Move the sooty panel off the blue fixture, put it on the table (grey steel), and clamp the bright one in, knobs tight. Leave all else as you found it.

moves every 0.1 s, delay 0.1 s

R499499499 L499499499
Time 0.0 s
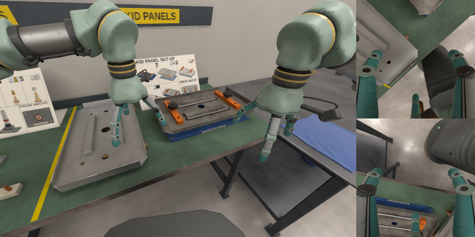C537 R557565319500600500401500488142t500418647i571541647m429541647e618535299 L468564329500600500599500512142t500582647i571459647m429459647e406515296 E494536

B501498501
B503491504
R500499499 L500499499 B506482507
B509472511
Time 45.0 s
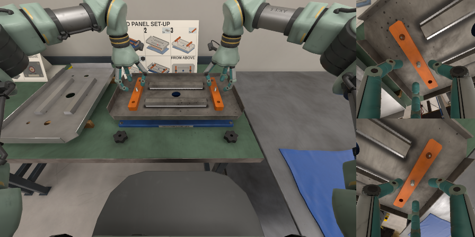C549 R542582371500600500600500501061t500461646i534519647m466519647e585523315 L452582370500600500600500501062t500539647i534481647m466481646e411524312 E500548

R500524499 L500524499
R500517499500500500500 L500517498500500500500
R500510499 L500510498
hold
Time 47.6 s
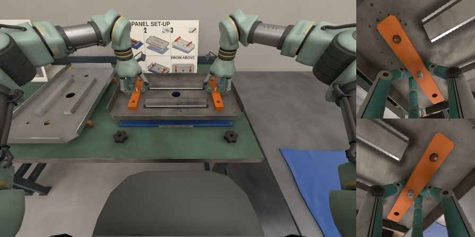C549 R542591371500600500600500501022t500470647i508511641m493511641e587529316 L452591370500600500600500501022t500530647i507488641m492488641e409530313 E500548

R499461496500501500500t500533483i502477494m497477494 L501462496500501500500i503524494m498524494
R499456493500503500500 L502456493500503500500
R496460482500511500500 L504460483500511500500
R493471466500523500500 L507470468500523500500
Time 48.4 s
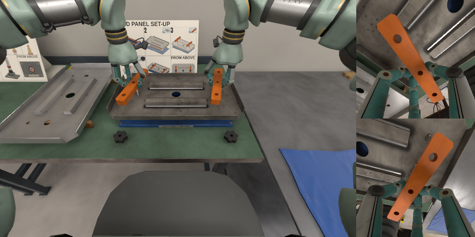C549 R539574358500600500596500471022t500469647i508510642m492510641e591520311 L455574358500600500596500470022t500530647i507489641m492489642e405518308 E500548

R486501431500548501500 L514501435500548500500
R486501430500549501500 L514501435499548500500
R486501430500549501500 L514501435499548500500t500465481i503523494
R486500430500549500500t500534482i503478494m497478495 L514501435499548500500
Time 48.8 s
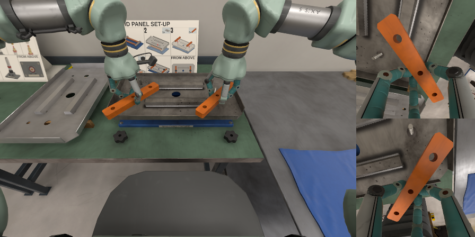C549 R535575337500600501569500428022t500469647i508510642m492510641e599523308 L460575339500600501569501427022t500530647i507489641m492489642e399517303 E500548

R486502432499548500500 L514502436499547500500
R487506435499546500500 L513505439499545500500
R489517446499538501500 L510516449499537500500
R493533462499527501500 L507532465500526500500i504523495m498523494
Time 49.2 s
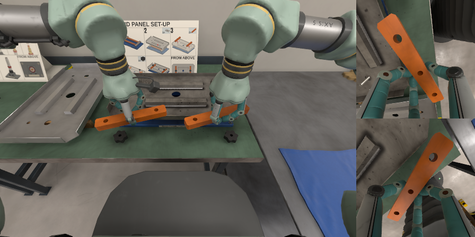C549 R531576317500600501525501403022t500469646i508510642m493510642e599526309 L464576320500600501524501403022t500530647i508489641m492489642e397516301 E500548

R496549478 L504549480499514500500
R498560490499507500500 L502560491
R499561495500503500500 L501561496499502500500
R500555497 L501555497
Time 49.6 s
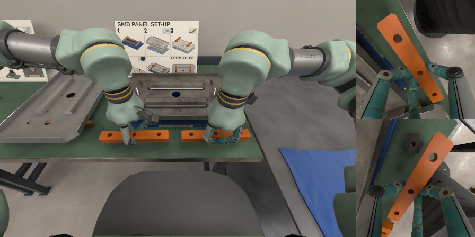C549 R529589308500600500502500400022t500469646i508510642m493511642e598537313 L466589311500600500502500400022t500530647i508489642m492489642e397522305 E500548

R500542497 L500542497
R500528497 L500528497
R500517498t500519493i499492498m500492498 L500517498t500481492i500509498m501509497
Rt500501500i499500500m501500500 Lt500499500i499500500m501500500
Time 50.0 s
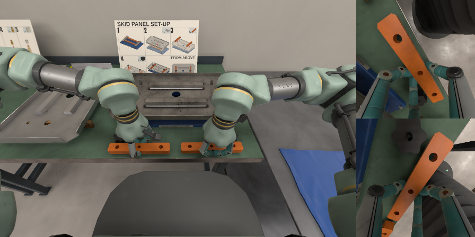C549 R529604307500600500501500400022t500469647i508510642m493510642e598548314 L466604311500600500501500400022t500530647i508489642m492489642e398532308 E500548

Rt500498500i501501500m499501500 Lt500502500i501499500m499499500
Rt500497500i503500500m497500500 Lt500503500i503499500m497499500
Rt500496500i504500500m496500500 Lt500504500i504499500m496499500
Rt500493500i514505502m486504502 Lt500507500i515495502m485495502
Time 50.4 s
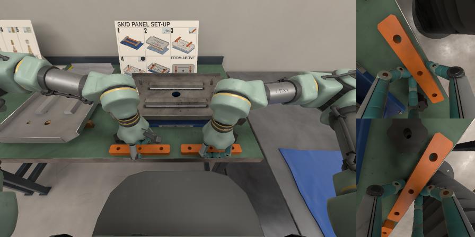C549 R529607307500600500501500400026t500466647i509513642m492513642e598549314 L466607311500600500501500400027t500533647i508487642m491487642e398534309 E500548

Ri519507504m480507504 Lt500505500i520493504m481493504
Rt500498500i519505504m478506504 Lt500501500i517496504m483496504
Rt500502500i511502503m488503503 Lt500497499
Rt500505500i504500501m495500501 Lt500496500i504501501m496501501
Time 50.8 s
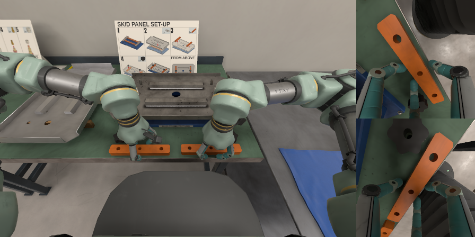C549 R529607307500600500501500400052t500460647i526518645m475518645e598549314 L466607311500600500501500400052t500539647i525482645m474482646e398534309 E500548

Li503501501m497501501
Ri501500500 Lt500499500
Li503500501m497500501
hold
Ri501500501 Lm498500500
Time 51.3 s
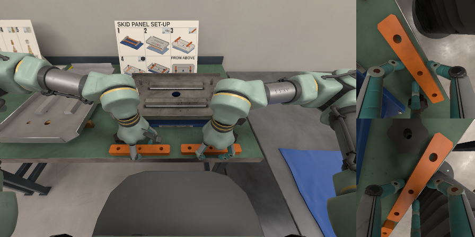C549 R529607307500600500501500400054t500465647i530518646m469518646e598549314 L466607311500600500501500400054t500535647i530483647m469483647e398534309 E500548

Lm498500500
Ri501500501
R500493499 L500494499
R500483499 L500484499
R500467499i501500500 L500467499m501500500
R500451499i500500499 L501450499i499500500
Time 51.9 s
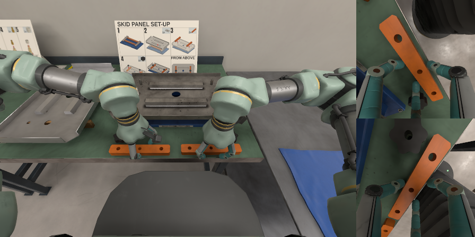C549 R529604307500600500501500400054t500465647i531518647m469518646e598548314 L466605311500600500501500400055t500535647i531483647m468483647e398533309 E500548

R500439499 L500438499
R501432499500499500500 L500432499
R505437507500493500500t500509500i492496500m507496500 L496437507500494500500t500492500i492504500m508504500
R512450521500484500500t500512500i490494500m510494500 L489450519500485500500t500488500i489506500m511506500
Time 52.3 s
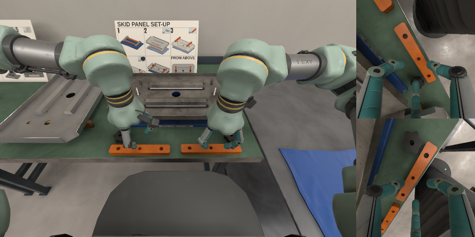C549 R529586307500600501501501400054t500465647i530517646m469518646e598537313 L466587311500600500501500400054t500535647i531483647m469483647e397522305 E500548

R520466537499473500500i490494500m510494500 L480465534500473500500t500494500i495503499m505503500
R528479551499464499500i496497500m504498500 L472479547500463500500t500492497i489506495m510506496
R533488561500458499500t500501500i499500500m501499500 L467488556500457500500t500497500i497502500m503502500
R535492565501454500500t500505498i495497498m505497498 L465493560500454500500t500491497i489506496m511506496
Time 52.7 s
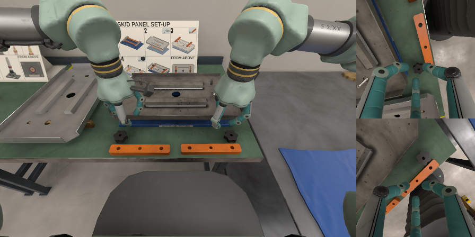C549 R535576319500600499529499404032t500477647i521512646m479513646e602527308 L460576322500600500529500404030t500524645i520489645m480489645e394516300 E500548

R537494566501452500500t500501500i498499500m502499500 L463494561500453500500t500484493i480511489m520511489
R537494567501451500500t500504499i496498499m504498499 L463495562501452500500t500501501i502499501m499499501
R538495567501451500500t500498501i501501501m499500501 L463495562501452501500
R537495567501451499500 L463495562501452501500
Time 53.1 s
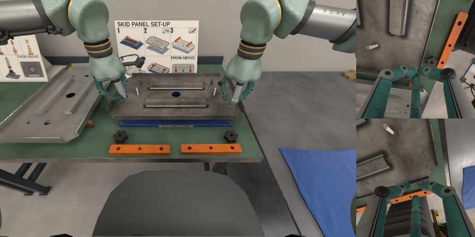C549 R546574340500600499571500430025t500480646i518510646m482511646e606523304 L449574341501600500572499431010t500516643i510494642m490494642e392518299 E500548

R537495567501452499500 L464495562501453501500
R536495566501452499500 L464495561501453501500i502499501
R532500559501457500500 L467501554501458501500
R526511546501465500500 L474511543501467500500
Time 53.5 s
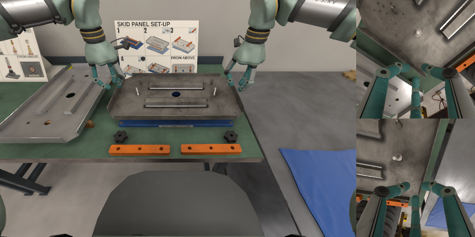C549 R556573358500600499595500468028t500478647i519511646m481511646e602520305 L439573358500600499595500469028t500522646i519489646m481489646e396519302 E500548

R517523531501476500500 L483522528501478500500
R509532516 L491532515501488500500
R504534506 L496534505
R501531501 L499531501
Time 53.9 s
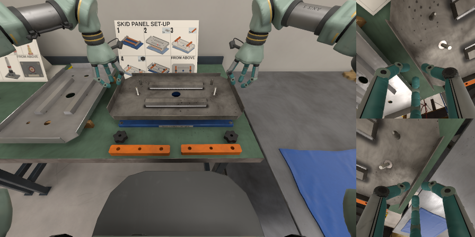C549 R562580371500600499600500499028t500478647i519511646m480511646e597523309 L432580370500600500600500500028t500522646i520489647m481489646e400523306 E500548

R500526499501499500500 L500525499
R500519499 L500519499
R500513498t500505500i496497500m504498500 L500513498t500496500i496502500m504502500
hold
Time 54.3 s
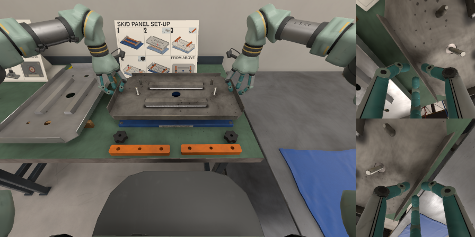C549 R563588371500600500600500501028t500478647i519511646m480511646e598528310 L432588370500600500600500501028t500522646i520489647m481489646e398528307 E500548

Rt500505500i496497500m504498500 Lt500495500i496502500m504502500
Rt500505500i496498500m504498500 Lt500495500i495503500m504502500
Rt500505500i496498500m504498500 Lt500496500m504502500
R500499499t500505500i496498500m504498500 Lt500496500i495503500m504502500
